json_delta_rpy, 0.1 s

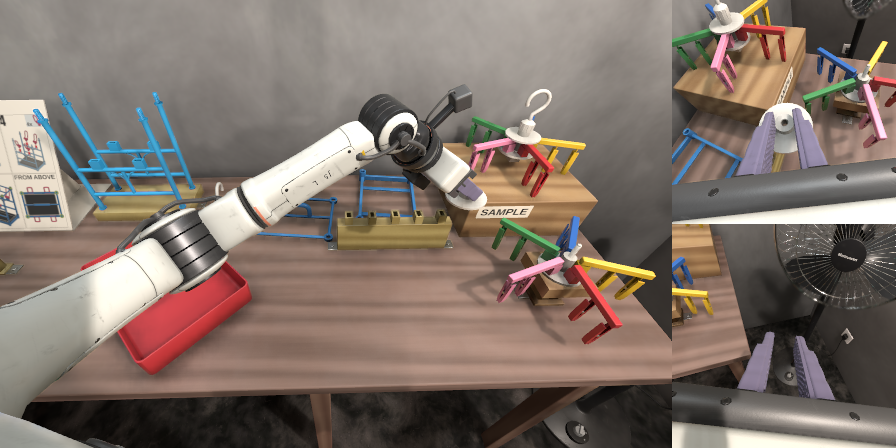R 447 -566 215, 76 -6 -64, -9 -100 0, 28. L 663 -64 192, 52 -56 -65, -73 -68 0, 24. Base. Head 18 44. Camera 148 25 545, 68 22 -69, 31 -95 0

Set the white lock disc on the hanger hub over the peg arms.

{"left": {"grip": 0.00}, "base": {"forward": 1.2, "left": 0.2, "turn_left": -3.0}}
